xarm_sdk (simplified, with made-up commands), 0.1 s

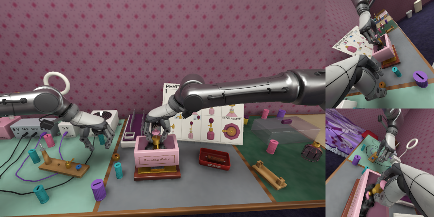R 591 -2 953, 1 2 -100, 27 96 2, 19, tips 16 34 133, 26 69 135, 7 69 135, -11 47 60. L 590 214 927, 0 0 -100, -35 94 0, 35, tips 14 -25 134, 25 -77 136, 7 -76 135, -11 -44 71. Base. Camera 147 -3 1299, 89 -4 -44, -5 -100 0
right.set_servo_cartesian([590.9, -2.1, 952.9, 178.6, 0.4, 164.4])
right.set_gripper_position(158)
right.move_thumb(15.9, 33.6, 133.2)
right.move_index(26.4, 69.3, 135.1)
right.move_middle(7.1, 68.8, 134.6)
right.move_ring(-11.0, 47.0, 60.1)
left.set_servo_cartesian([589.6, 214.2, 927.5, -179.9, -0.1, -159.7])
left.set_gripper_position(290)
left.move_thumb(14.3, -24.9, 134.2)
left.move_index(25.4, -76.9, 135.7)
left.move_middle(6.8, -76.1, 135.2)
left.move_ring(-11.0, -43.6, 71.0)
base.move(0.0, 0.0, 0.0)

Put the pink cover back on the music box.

right.set_servo_cartesian([591.2, -2.4, 928.0, 178.4, 0.5, 164.1])
right.set_gripper_position(36)
right.move_thumb(14.4, 57.3, 124.4)
right.move_index(24.1, 55.7, 130.3)
right.move_middle(6.7, 58.6, 130.4)
right.move_ring(-11.0, 46.3, 60.2)
left.set_servo_cartesian([589.8, 214.4, 927.3, -180.0, -0.1, -159.7])
left.set_gripper_position(289)
left.move_thumb(14.3, -25.0, 134.2)
left.move_middle(6.8, -76.3, 135.3)
left.move_ring(-11.0, -43.6, 71.1)
base.move(0.0, -0.2, 0.0)
